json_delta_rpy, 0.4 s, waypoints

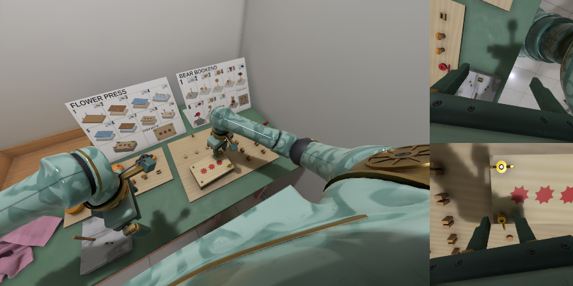R 431 -229 893, 0 -1 -100, -29 96 -1, 42. L 286 102 1033, 0 0 -100, -100 -10 0, 110. Base. Camera 109 -35 1441, 54 -28 -79, -46 -89 0

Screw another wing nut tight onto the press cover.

{"right": {"position": {"x": -0.3, "y": 0.6, "z": 1.2}, "rotation": {"roll": 0.1, "pitch": 0.9, "yaw": 51.6}}, "left": {"position": {"x": -0.2, "y": 0.0, "z": 0.0}}, "base": {"forward": 0.1, "left": 0.0, "turn_left": 0.0}}
